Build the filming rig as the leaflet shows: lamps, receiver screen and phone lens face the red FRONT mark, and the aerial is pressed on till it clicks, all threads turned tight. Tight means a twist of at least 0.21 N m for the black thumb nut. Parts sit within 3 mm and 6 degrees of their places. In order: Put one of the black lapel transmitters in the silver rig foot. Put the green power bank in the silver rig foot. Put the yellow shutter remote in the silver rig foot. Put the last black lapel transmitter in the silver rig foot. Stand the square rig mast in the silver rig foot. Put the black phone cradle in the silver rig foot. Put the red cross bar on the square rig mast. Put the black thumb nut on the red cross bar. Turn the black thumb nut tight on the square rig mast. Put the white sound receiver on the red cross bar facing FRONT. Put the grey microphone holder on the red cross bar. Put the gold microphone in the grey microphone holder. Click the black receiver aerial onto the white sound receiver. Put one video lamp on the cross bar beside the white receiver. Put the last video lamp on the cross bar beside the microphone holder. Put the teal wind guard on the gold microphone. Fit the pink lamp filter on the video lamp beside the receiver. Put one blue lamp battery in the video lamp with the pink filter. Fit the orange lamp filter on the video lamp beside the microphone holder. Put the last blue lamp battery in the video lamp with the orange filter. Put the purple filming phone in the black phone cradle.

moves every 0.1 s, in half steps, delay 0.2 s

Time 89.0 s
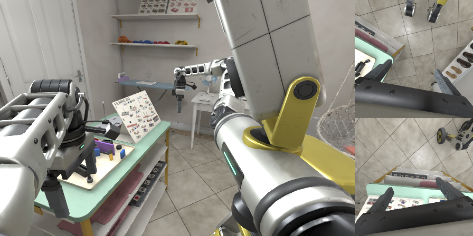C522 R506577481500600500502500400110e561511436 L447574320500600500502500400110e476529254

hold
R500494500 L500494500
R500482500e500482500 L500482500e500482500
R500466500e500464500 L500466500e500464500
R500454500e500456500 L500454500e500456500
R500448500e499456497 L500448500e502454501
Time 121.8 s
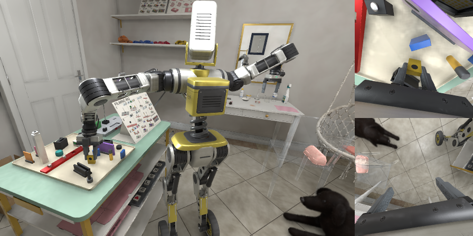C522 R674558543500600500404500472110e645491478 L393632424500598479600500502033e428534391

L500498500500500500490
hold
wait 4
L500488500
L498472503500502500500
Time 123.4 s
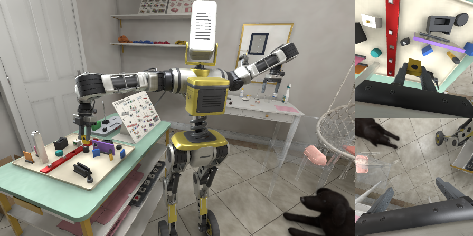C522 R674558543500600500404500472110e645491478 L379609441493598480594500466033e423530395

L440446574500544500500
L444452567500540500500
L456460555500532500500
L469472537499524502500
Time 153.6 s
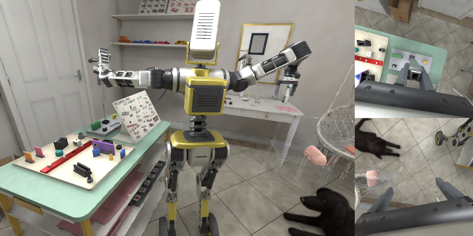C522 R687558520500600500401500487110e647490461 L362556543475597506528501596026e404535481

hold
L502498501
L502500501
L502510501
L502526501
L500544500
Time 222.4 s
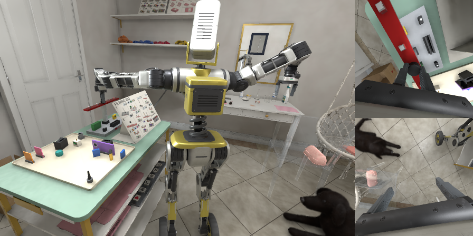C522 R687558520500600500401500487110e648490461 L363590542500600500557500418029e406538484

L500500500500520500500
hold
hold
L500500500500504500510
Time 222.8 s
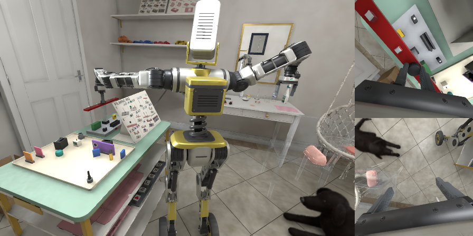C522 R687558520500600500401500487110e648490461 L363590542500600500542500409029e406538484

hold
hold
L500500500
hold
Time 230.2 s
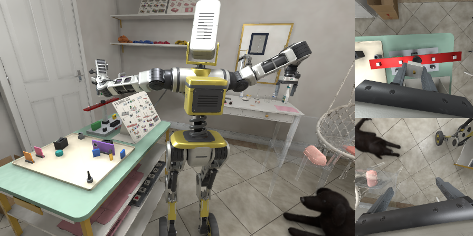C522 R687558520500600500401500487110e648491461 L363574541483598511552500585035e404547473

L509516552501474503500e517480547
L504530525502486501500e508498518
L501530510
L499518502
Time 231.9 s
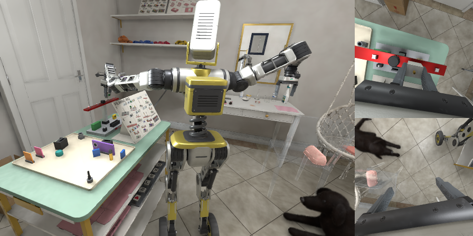C522 R687558520500600500401500487110e648491461 L367581556480598506527500596035e411546492

L498510499
L500510500
L500510500
L500510500
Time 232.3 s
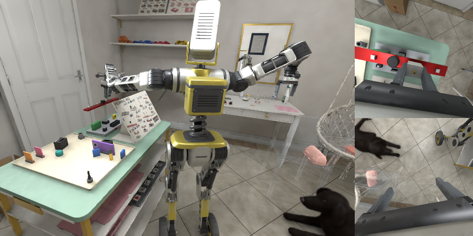C522 R687558520500600500401500487110e648491461 L366582556480598506527500596035e411546492

L500512500
L500510500
L500510500
L500510500
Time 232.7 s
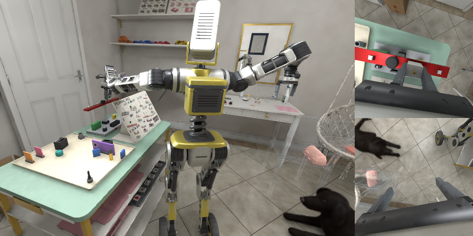C522 R687558520500600500401500487110e648491461 L366585556480598505527500596035e411547491

L500512500
L500510500
L500506500
hold
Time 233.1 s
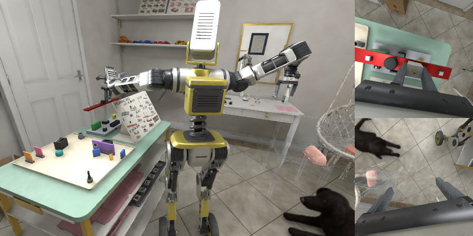C522 R687558520500600500401500487110e648491461 L366587556480598505527500596035e411548491

hold
L500504500500500500510
L500504500500500500508
hold
hold
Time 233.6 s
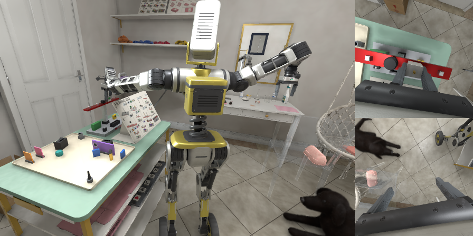C522 R687558520500600500401500487110e648491461 L366587556480598506527500596046e411548491

hold
hold
L500486500
L500470500
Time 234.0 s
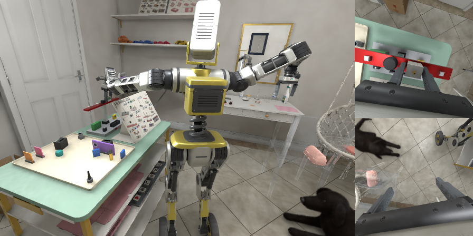C522 R687558520500600500401500487110e648491461 L366588556480598506527500596043e411548491

L500446500
L499428497500498500505
L496432484499490497500
L488448465498480496500
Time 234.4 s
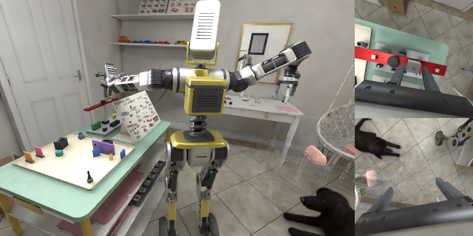C522 R687558520500600500401500487110e648491461 L366579556480598506527500596043e411546492

L479474441499468495500e481484466
L475494420500454493500
L472506405500446493500
L470512401501444491500
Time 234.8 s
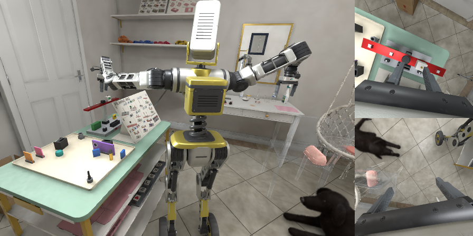C522 R687558520500600500401500487110e648491461 L363570546482598501508500600048e408540489

L468518400501444491500
L469522403502444492500
L469524403504444493500
L471524404504444493500
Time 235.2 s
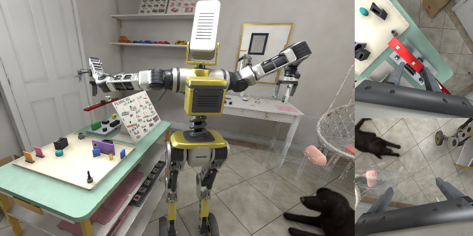C522 R687558520500600500401500488110e648491461 L356573525489599496465500594048e403541473

L471526404504444493500
L472530409506446494500
L476542419506452494500
L477558429506456494500
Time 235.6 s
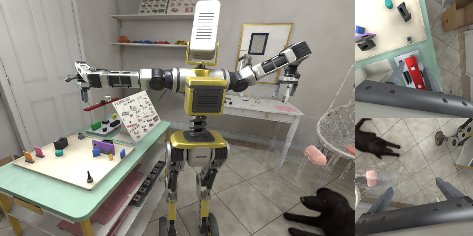C522 R687558520500600500401500487110e647491461 L349579503496600496429500571048e400532455

L482578448505468496500
L489588463504480498500
L494590478501488498500
L498590492500494500500
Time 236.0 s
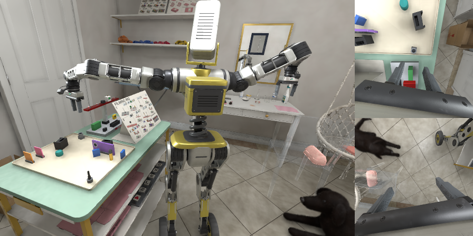C522 R687558520500600500401500488110e648491461 L345593489500600499412500547048e402521449

L499590497
L501586498
L500574500
L500558500
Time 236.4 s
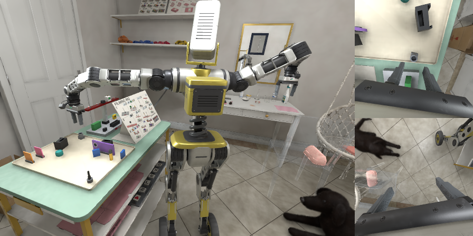C522 R687558520500600500401500487110e648491461 L344613487500600500410500543048e401530451

L500534500
L500514500
hold
hold
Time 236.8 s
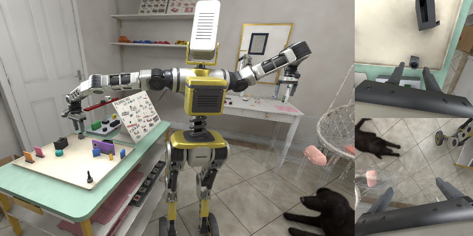C522 R687558520500600500401500487110e648491461 L344624487500600500410500543048e401539455

hold
L500514500
L503532499500502500500
L502546501
L500552500
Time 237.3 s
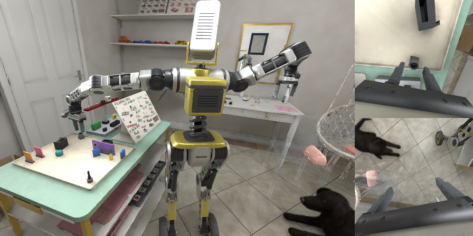C522 R687558520500600500401500487110e648491461 L344625487500600500410500543048e401541455

L500540500
L500520500
L500506500
hold
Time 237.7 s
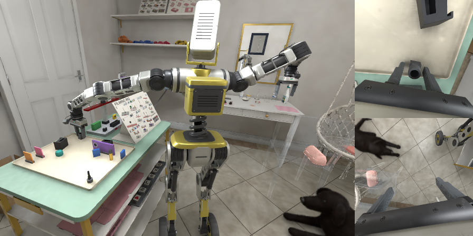C522 R687558520500600500401500487110e648491461 L344635487501600500410500544048e403549459

hold
L500500500500500500460
L500500500500500500460
L500500500500500500461
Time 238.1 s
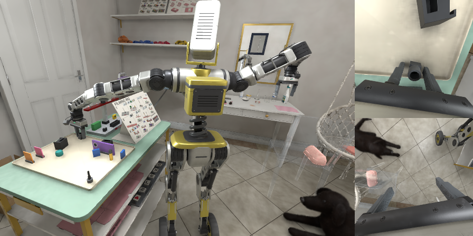C522 R687558520500600500401500487110e647491461 L344636487500600500410500544048e403550460

hold
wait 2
L500486500
L500468500
L498442499
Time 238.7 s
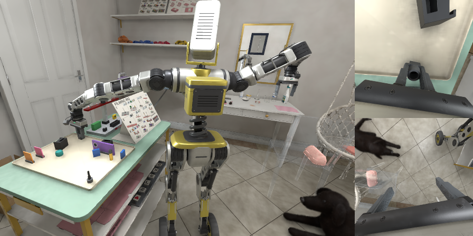C522 R687558520500600500401500487110e647491461 L344636487500600500410500544028e403550460

L500420500
L500406500
L500402500
L500400500
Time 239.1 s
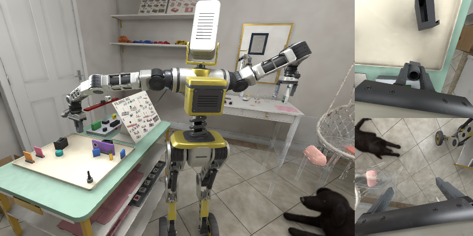C522 R687558520500600500401500487110e648491461 L344622487500600500410500544028e401539455

L501400503
L507398516500498500500
L511400532500496500500e504472489
L520408561501494498500e498508503
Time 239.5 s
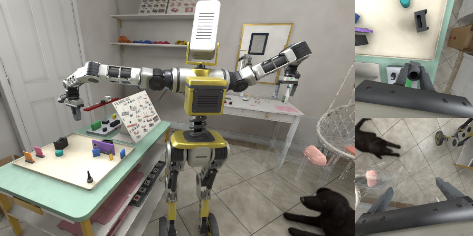C522 R687558520500600500401500487110e647491461 L344599488500600500410500544028e401524450

L528420586501490498500e491550523
L532444595498488499500
L532462595500486500500
L535478595500486500500
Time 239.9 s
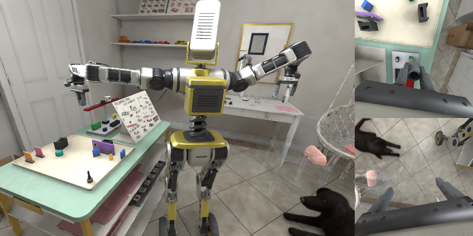C522 R687558520500600500401500488110e647491461 L350579503500600500408500539028e401525450

L536488597500488500500
L529506584500490500500
L518526552499494502500
L508532526
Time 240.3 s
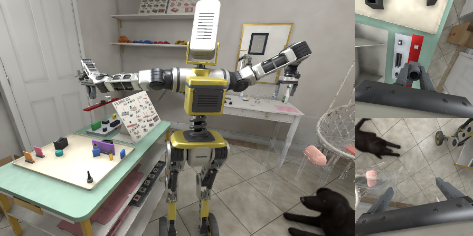C522 R687558520500600500401500487110e648490461 L357575523501600500404500529028e402540469

L504524509
L501514503
L500508500
L500506500
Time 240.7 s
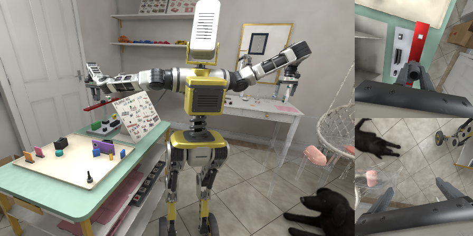C522 R687558520500600500401500487110e648490461 L359581528500600500404500528028e403543474

hold
L500502500
hold
hold
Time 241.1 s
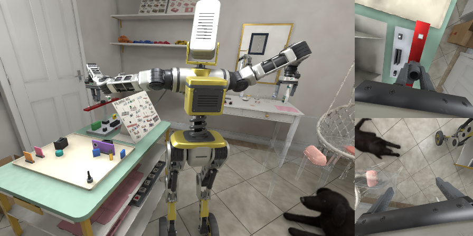C522 R687558520500600500401500487110e648490461 L359582528500600500404500528028e403543474

hold
L500502500
L501506498500498500500
L501510498
L500510500
L500510500
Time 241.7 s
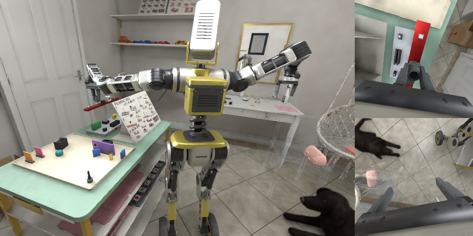C522 R687558520500600500401500487110e648490461 L359582528500600500404500527028e403544474

L500512500
L500510500
L500510500
L500510500
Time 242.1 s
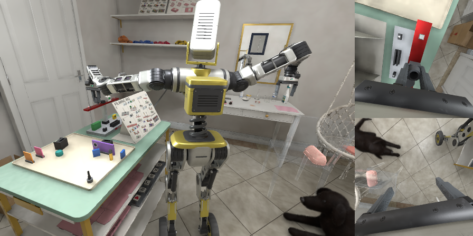C522 R687558520500600500401500487110e648490461 L359585528500600500404500527028e403544473

L500512500
L500512500
L500512500
L500508500
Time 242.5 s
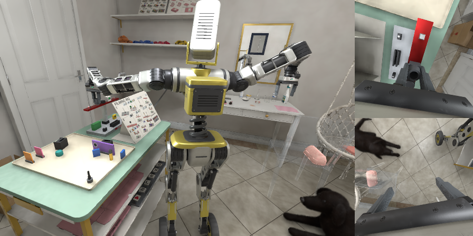C522 R687558520500600500401500487110e648490461 L359587528500600500404500527028e404545473

hold
hold
L500504500498500499510
L500504500500500500508
L500502500500500500500
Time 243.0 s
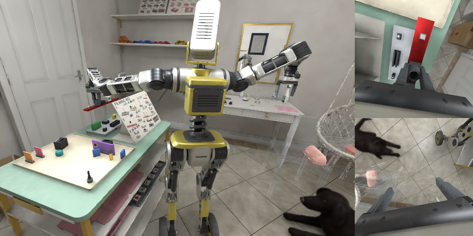C522 R687558520500600500401500487110e648490461 L359589528500600500404500527028e404546473

hold
L500500500
hold
hold
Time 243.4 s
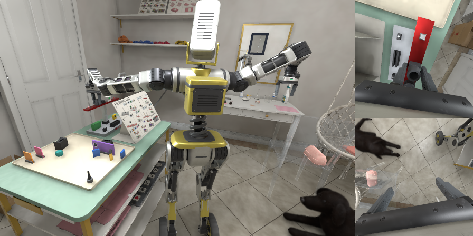C522 R687558520500600500401500487110e648491461 L359589528500600500404500527036e404546473

hold
L500488500
L500470500
L501446498
L506432494500502500500
